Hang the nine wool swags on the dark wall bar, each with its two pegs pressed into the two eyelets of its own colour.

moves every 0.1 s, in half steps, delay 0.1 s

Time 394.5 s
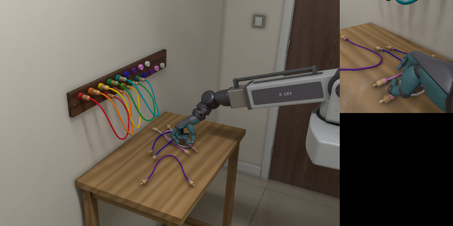C526 R516696579495590456403507524012t517526604i517570606m506536587r492532578l482532570e567643585

hold
hold
hold
R496500502
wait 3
R500498480498498501500t500501500i500499499
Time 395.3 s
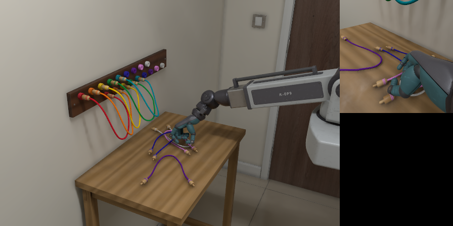C526 R515696579495590456403507524012t517526604i517570606m506536587r492532578l482532570e566643585

R497498455496494502500t500505499i501495498m500500499r500499499l501500499
R491496432494490501500t500501500i500498500m500501500r500499500l500500501
R481496423494486501500t500503499i500496499m500500499l501500500
R457498429492486501500t500499501i500501501m500500501l500500501
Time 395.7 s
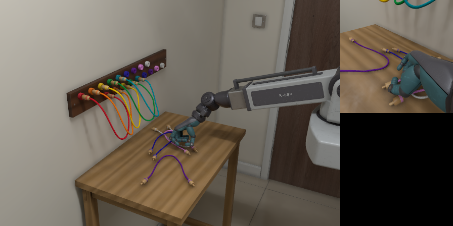C526 R514695568497589454402507519008t517528604i518567605m506536586r492531578l482532570e564643577

R433502449492488501500i500501500m500500501
R415506492
R406508531498496501500
R407508548
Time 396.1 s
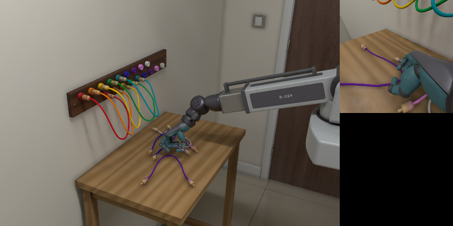C526 R503695560500587450401507512009t517528604i518567605m506536587r492531578l482532570e553644576

R417508546
R429508538
R441508531
R464516518
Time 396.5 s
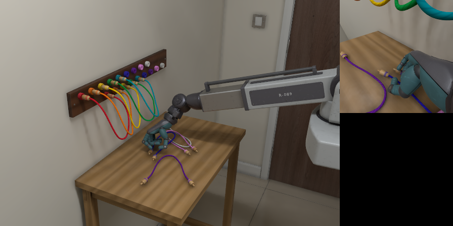C526 R485697569501587450401507511009t517528604i518567605m506536587r492531578l482532570e535647585

R488524508
R501528502
R501526502t500502499i500499500
R500518500t500505500i500495500
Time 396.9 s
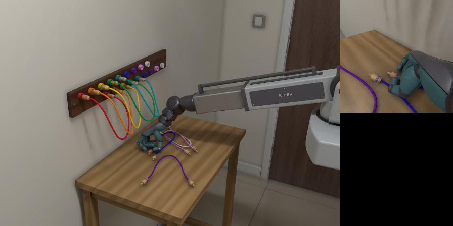C526 R481701571501587450401507511009t517528604i518567605m506536587r492531578l482532570e531651587

R500510500i500496500
R503510501t500504500i500496501
R500510500i501496500
R500510500t499503499
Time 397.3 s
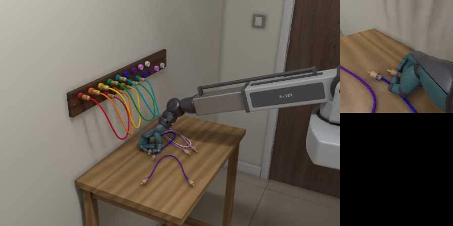C526 R481703571500587450401507511003t518531605i519562603m506536587r492531578l482532570e531652587

Rt499504499i500496500
Rt499503498i500498500m500500499
Rt500509496i501493497m500499496r500499497l501500497
Rt500515492i502488493m500498496r500499496l502499496
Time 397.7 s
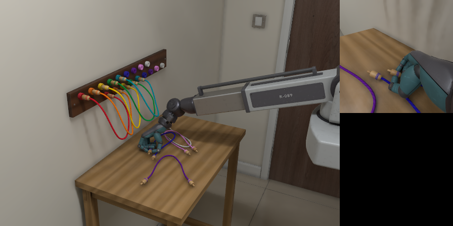C526 R481703571500587451401507511000t518532604i519559603m506536587r492531578l482532570e531652587

Rt501515492i503487492m500498496r500499496
Ri501487492m500498496r500499496l502499496
Rt500515492m500498496r500499496l501499496
Rm500499496r500499496l501499496
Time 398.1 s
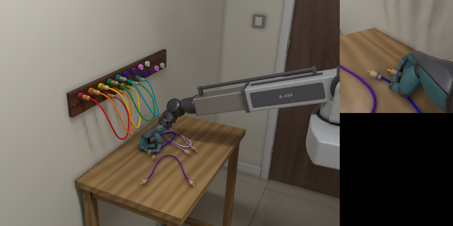C526 R481703571500587451401507511000t519534604i519558603m506534581r492530575l483531566e531652587

R502508499t501516491i503485491m500499496r500499496l501499496
R517502490t502524483i505478483m501499496r500499496l501500497
R542496477t503528478i506475478m501499496r500499496
R570486465t503529477i507475477m500499496r500499496l500501498
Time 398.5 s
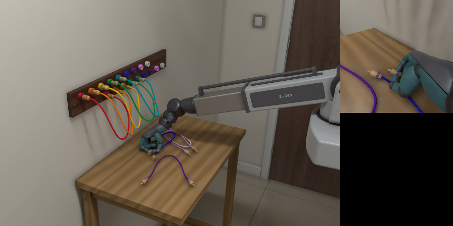C526 R483703570500587451401507511000t519535604i519558603m507532576r492528570l484530560e535652585

R588476456t503528478i506475478m500500496r500500496
R599466451t502524482i505478482m500500497r500500496l500500498
R599460451t503525481i506477481m500500497l500500498
R576432464499506498500t503527478i506475478m500501498r500500497
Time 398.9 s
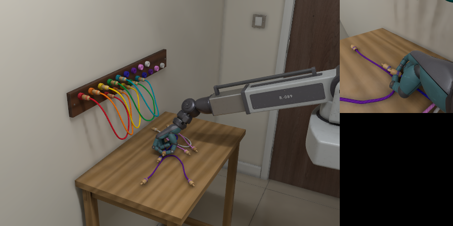C526 R502698560500587451401506512000t518535605i519559603m507532571r492528566l483531557e555645575

R545398482498512496500t504528476i507474476
R525376498499518492500r500501498
R518372507496520486500
R515374513495522478500
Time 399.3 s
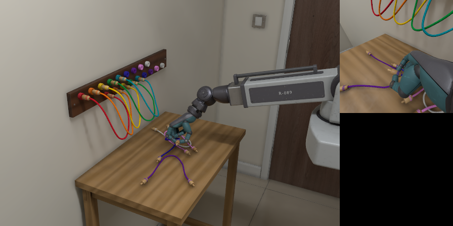C526 R511680556498587451402509519000t519536604i519559603m507533570r492528564l483531556e563630570

R511376519495526474500
R509376525497532473500
R506378528499536478500
R504380533503542483500
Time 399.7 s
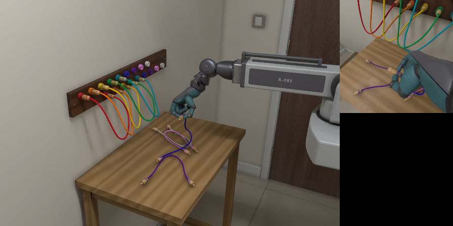C526 R514653559502586448410525537000t519536604i519559603m507533570r492529564l483531556e563606569

R501382537505546491500
R498384540506548499500
R495386544508550507500
R493388547508550512500
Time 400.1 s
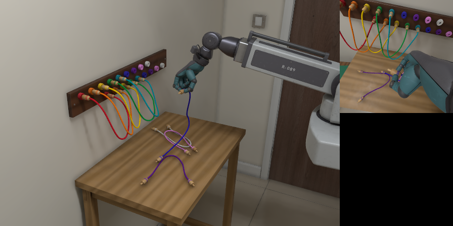C526 R515629566492587452428529564000t519536604i519559603m507533570r492529564l483531556e565585567

R489388549506548513500
R483390551501546508500
R478390549498544501500
R472390541496544495500
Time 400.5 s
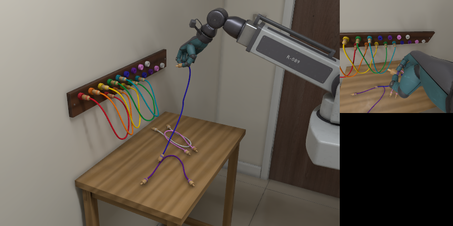C526 R513606576470587462453521585000t519536604i519559603m507533570r492529564l483531556e566568565

R467390528496544495500
R456412489494544496500
R445444446494544496500
R437488414494542496500
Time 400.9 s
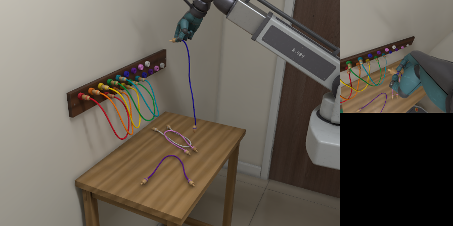C526 R506584580462587469482526595000t519536604i519559603m507533570r492529564l483531556e554548564

R437522408495540498500
R441558437495540498500
R444586477493538499500
R459600525494536501500
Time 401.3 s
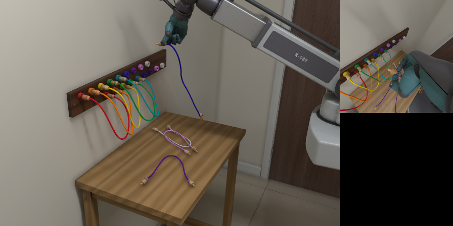C526 R494587564456587479512529595000t519536604i519559603m507533570r492529564l483531556e538549545

R479600560494534501500
R495594581496530500500
R499590590496528500500
R499586597497520499500
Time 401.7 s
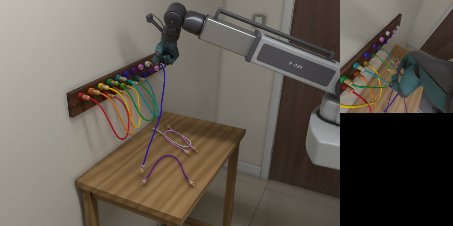C526 R487611575451586487537533587000t519536604i519559603m507533570r492529564l483531556e528570555

R499582601
R497574602500502500500
R496566598
R492552591
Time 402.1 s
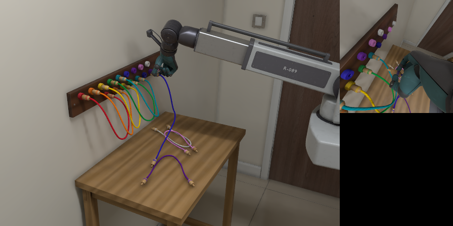C526 R487626594450586490543535584000t519536604i519559603m507533570r492529564l483531556e527580568

R489542584
R488530571
R488522560
R488512547t503527478
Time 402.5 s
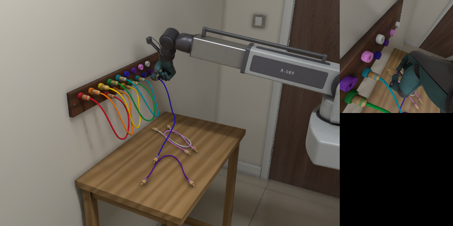C526 R485635611450586489542535584000t519536604i519559603m507533570r492529564l483531556e524588582

R491508535t502524482i506477481m500499499r500500498
R496504520t501520486i505480485m500499498r500499497l500500499
Rt501516490i504483489
Rt500513491i503485490r499500498
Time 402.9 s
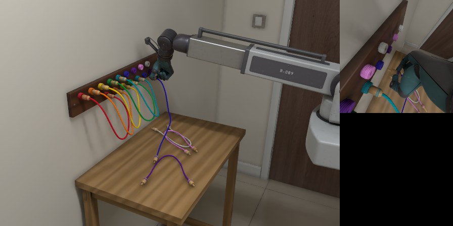C526 R483637618450586490542534584000t518536605i519559604m507532569r492528563l483531555e522590589

Rm500500501r499501500l501500501
R498498501
R491492504501506502500
R484486509502512505500
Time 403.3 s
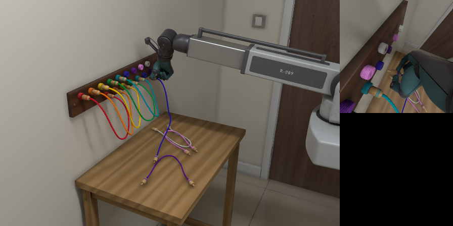C526 R483637618450586490542534584000t517535605i520559604m507532569r492529563l483531555e522590589

R484488509502510504500
R488494508501504502500
R490500507t502514491m500501500l500500502
R490500507
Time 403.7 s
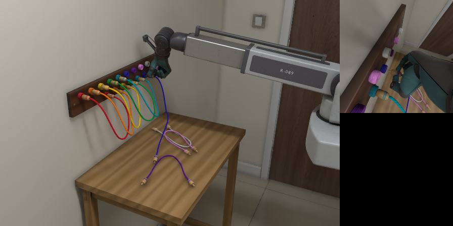C526 R480635620448585494547535582000t517535605i520559604m507532569r492529563l483531555e519588589

R492500506
R494500505
Rt503517489i503482487l501500501
Rt504520487i504480485
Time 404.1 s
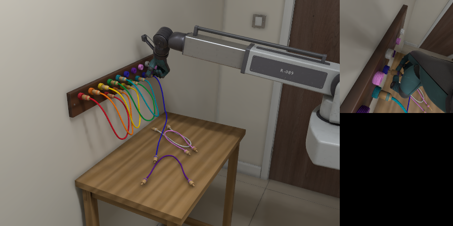C526 R479635620448585494547535582000t516535604i520559604m507533570r492529563l482531556e518588590

Rt505523484i505478482
Rt506525481i506476479
Rt506529477i507474475
R495500502t507531474i508473472r500500499
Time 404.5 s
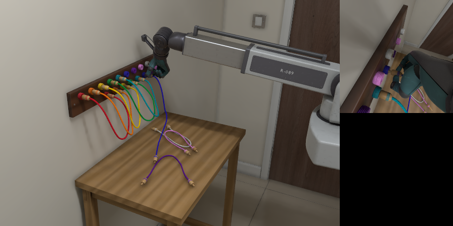C526 R479635620447585494546535582000t516535604i519559603m507533570r492529563l483531556e518588590

R492498506
R492500506
R494504507i507473474
R494506505
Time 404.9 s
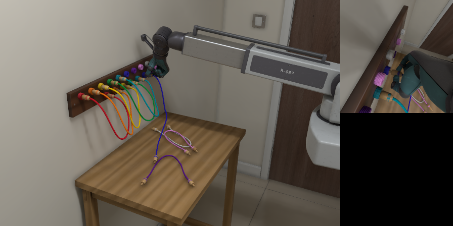C526 R478635621448585494547535581000t515536604i519559602m507533570r492529564l483531556e517588590

R493508503
R491504500
R491500500
R490500502
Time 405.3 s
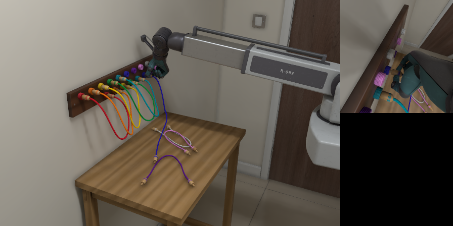C526 R478635621447585494547534582000t516537604i519559602m507533570r492529564l483531556e517589590

R491502504
R492502506
hold
hold
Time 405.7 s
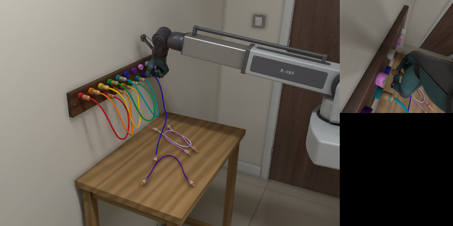C526 R478635621447585494547535581000t515537604i519559602m507533570r492529564l483531556e517588590

hold
R495502502t506524482i505477483
Rt502509495i501491496r500500499
Rt500499500i500501500r500500501l501500500
Rr499500500l500500499
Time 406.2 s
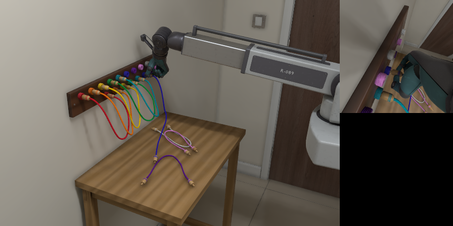C526 R478635621447585494547535581000t515536605i519560603m507533570r492529564l483531556e517588590

Ri500500499r500500499l499500500
Rt500499499i500500499r500500499l500500501
Rt501496501i500501500l500500501
Rt501491500i500506501m500500504r500500503l501500502
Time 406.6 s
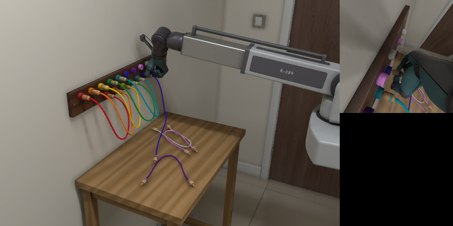C526 R477635621447585494546535582000t515534604i519563602m507533570r492529564l482531556e516588590

Rt501489500i499509502m500501507r500499506l500500508
Rt502494499i499506502m499503510r499501509l501500508
Rt502499499i499502501m499502509l500501509
R509500496t501501500i499499501m499502508r500501504l500501504
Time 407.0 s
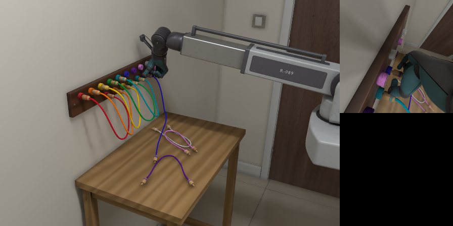C526 R477635621448585494546535582012t516525604i518570604m507534578r492529571l482530563e516588590

R516500491m500501506r500501503l500501502
R514500492m500501505r500501503l500501502
Rm500501503l500501502
R500500500r500501502l500501504
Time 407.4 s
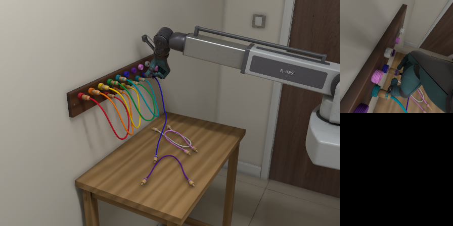C526 R479635620448585494546535582012t517526604i517569605m506535586r492530576l482532567e518588589

hold
Rr500501501
R503502501
R507506501t500502500i500498500
Rt501505500i501495500
hold
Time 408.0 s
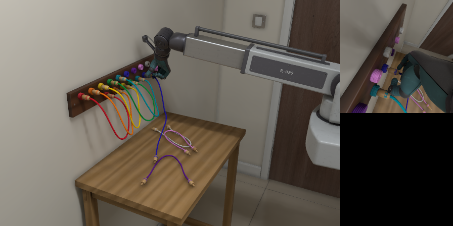C526 R480636619448585494546535582011t517526604i517569605m506536586r492532578l482532570e519589589

Ri500495499
Rt500502500i501495499
Ri501495499
Rt500502500i501495499
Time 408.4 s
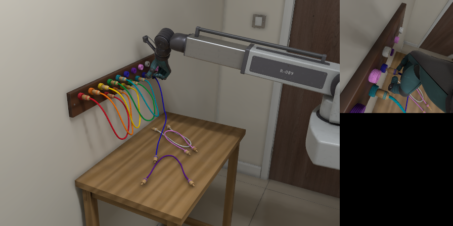C526 R480636619448585494546535582003t518531604i518563605m506536586r492532578l482532570e519589589

Rt500503500i501495499
Rt500504500i499500500
Rt500501499i500498499
Rt501504497i501495497m500499497r500499496l501500498
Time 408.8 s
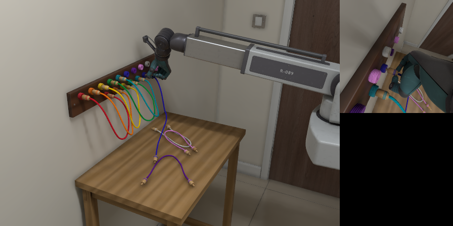C526 R480636619448585494546535582000t517533605i519559605m506536586r492532578l482532570e519589589

Rt501506496i502491495m500498496l502499496
Rm500498496r500499496
Rt501508496i502491495m500498496r500499496l502499496
Rm500498496r500499496l501499496
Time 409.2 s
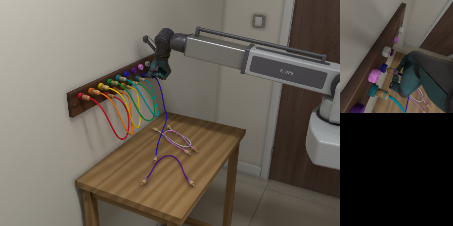C526 R480636619448585494546535582000t518535603i519558604m506534583r492531575l483531567e520589589

Rm500499496r500499496l501499496
Ri500491495m500499496r500499496l501499496
Rt501508496i500490494m501499496r500499496
R494500505t502513492i501485490m501499496r500499496l500500498
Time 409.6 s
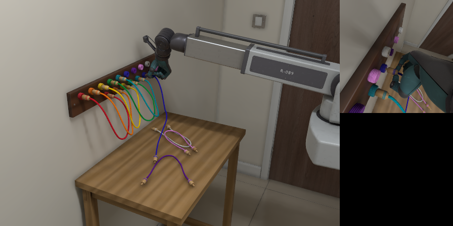C526 R480636619447585494546535582000t517536604i521558604m506533577r492529570l484530561e520589589

R490500507t502515491i501484489m500499496r500499496l500501498
R487498506t503515491i501483488m500500497r500499496
R487496506t502513494i502488492m500500497r500500496l500501499
R489496505l500501499
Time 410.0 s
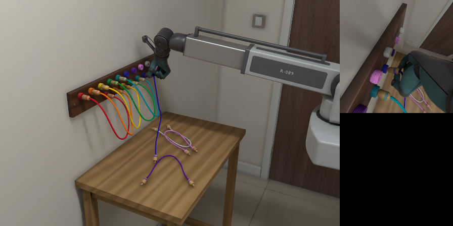C526 R479636620448585494546535582000t517541601i521551600m507532573r492528567l483530558e518589589

R491500504t503513493m500501498
R495502504501500497500t502510494i502491493r500500497
Rt502505497i501494496m500500499l501500499
R498500501500500500500l501500500
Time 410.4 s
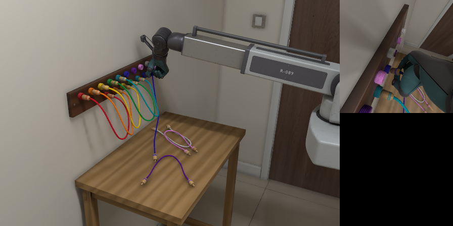C526 R478635620448585494547534582000t517542602i520551601m507532569r492528564l483531557e516589590

hold
hold
Rm500501501
R501502502498500501500
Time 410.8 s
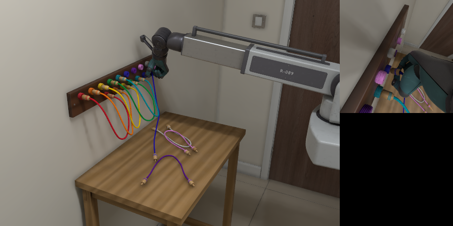C526 R478635620448585494547534582000t517542602i520551602m507532569r492528564l483531556e517589589

hold
hold
Rt502507496i501493495r499501499
Rt502506497i501494496
